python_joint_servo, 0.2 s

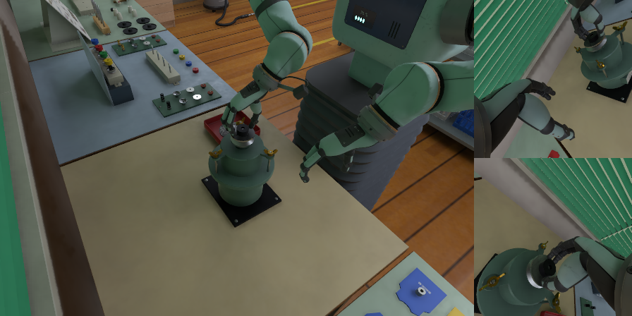R joints 110 25 -110 102 91 -82 148, 463 0 243, 0 0 -100, 95 -30 0, 33, tips 7 17 104, 21 63 105, 6 63 105. L joints 95 82 -105 132 66 -51 82, 419 216 273, 0 0 -100, -94 35 0, 70, tips 13 2 105, 20 -81 105, 5 -81 105. Torso joints 355. Base. Camera 761 421 686, -38 -57 -73, -84 55 2
right.servo_j([1.922, 0.436, -1.914, 1.772, 1.596, -1.436, 2.587])
right.gripper.move(0.033)
right.move_thumb(0.007, 0.017, 0.104)
right.move_index(0.021, 0.063, 0.105)
right.move_middle(0.006, 0.063, 0.105)
left.servo_j([1.662, 1.434, -1.828, 2.295, 1.145, -0.887, 1.426])
left.gripper.move(0.070)
left.move_thumb(0.013, 0.002, 0.105)
left.move_index(0.020, -0.081, 0.105)
left.move_middle(0.005, -0.081, 0.105)
torso.move(0.355)
base.move(0.000, 0.000, 0.000)

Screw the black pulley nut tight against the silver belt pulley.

right.servo_j([1.922, 0.436, -1.914, 1.772, 1.596, -1.436, 2.586])
right.gripper.move(0.038)
right.move_thumb(0.011, 0.014, 0.104)
right.move_index(0.020, 0.064, 0.105)
right.move_middle(0.006, 0.065, 0.105)
